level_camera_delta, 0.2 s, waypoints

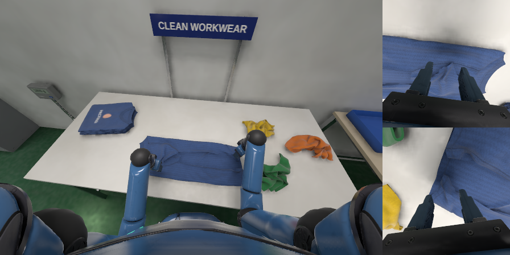R 281 704 360, 0 98 18, -87 9 -49, 50. L -194 703 276, 0 98 20, -98 -4 21, 51. Base. Head 0 52. Camera 1621, 0 79 62, 100 0 0

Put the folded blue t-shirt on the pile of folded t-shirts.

R501500500500500500500 L501500500500500500500 B486466540
